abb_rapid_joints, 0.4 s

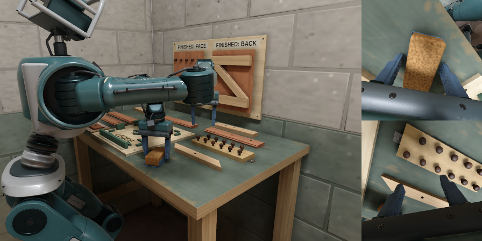R joints 94 30 -86 88 -87 96 6, 499 -122 113, 0 0 -100, 80 -60 0, 66. L joints 84 -12 -91 93 -96 91 -28, 292 -148 28, 1 1 -100, -73 68 0, 70. Torso joints 312. Base. Camera 21 -900 361, 42 87 -26, 90 -44 -1
T_ROB_R: MoveAbsJ [93.8,30.1,-85.6,88.5,-86.8,96.2,5.6], vmax, fine, tool0;
T_ROB_R: g_MoveTo 66.2;
T_ROB_L: MoveAbsJ [84.2,-11.9,-91.2,92.9,-96.0,90.9,-28.0], vmax, fine, tool0;
T_ROB_L: g_MoveTo 69.9;
Set_torso [311.7];
Set_base [0.0,0.0,0.0];

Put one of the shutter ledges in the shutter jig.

T_ROB_R: MoveAbsJ [93.8,30.0,-85.6,88.4,-86.8,96.2,5.6], vmax, fine, tool0;
T_ROB_L: MoveAbsJ [89.0,-5.8,-85.1,99.0,-90.7,95.6,-25.9], vmax, fine, tool0;
Set_base [0.0,0.1,0.0];
